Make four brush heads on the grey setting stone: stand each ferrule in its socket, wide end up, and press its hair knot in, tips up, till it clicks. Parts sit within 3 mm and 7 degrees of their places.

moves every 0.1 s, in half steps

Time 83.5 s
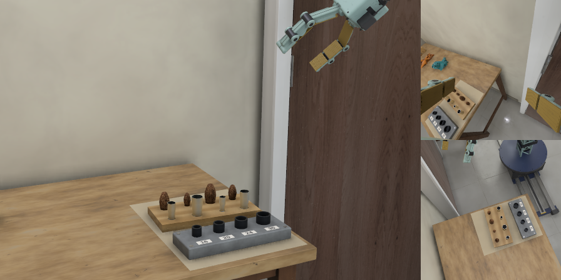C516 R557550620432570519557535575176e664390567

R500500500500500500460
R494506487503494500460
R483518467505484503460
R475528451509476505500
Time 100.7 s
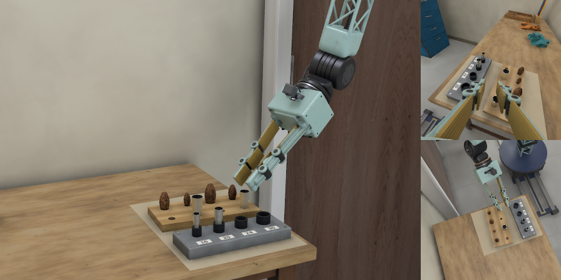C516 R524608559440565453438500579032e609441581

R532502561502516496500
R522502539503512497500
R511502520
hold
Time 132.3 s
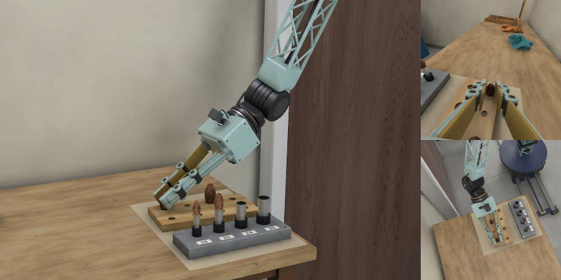C516 R478621562430558458448500586022e591469576

hold
hold
hold
R500482500
R504466499
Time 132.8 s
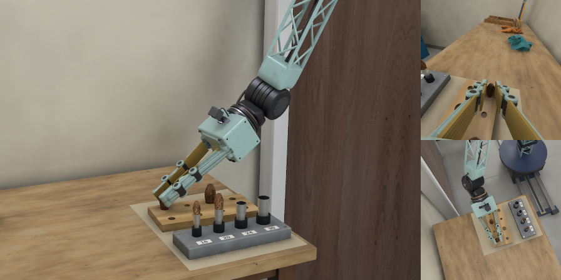C516 R478619562430557458448500586021e591468576

R520458489
R535460476502496499500
R556462461500488500500
R570466453499480498500
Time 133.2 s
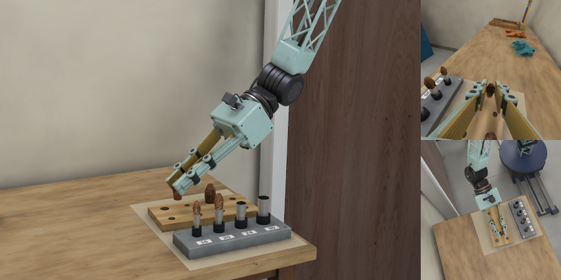C516 R488610556432558456445499583021e595457573

R576470448499474498500
R578472446497474497500
R578474446496474498500
R578474446496472498500
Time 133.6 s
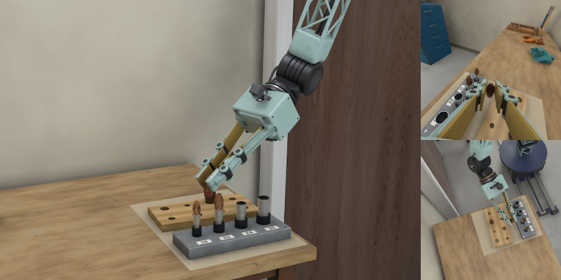C516 R505603545440558445432499573021e600448572

R575474449496474498500
R570476453497476497500
R555482463499480498500
R537488475499484498500
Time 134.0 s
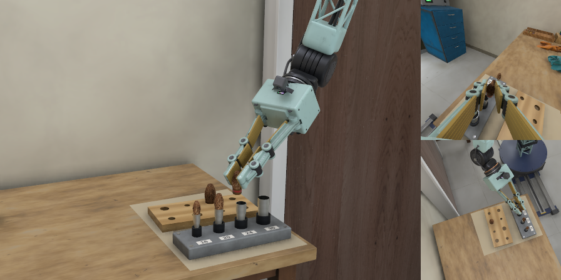C516 R519598536448558438423499563021e604441571

R518496488
hold
hold
hold
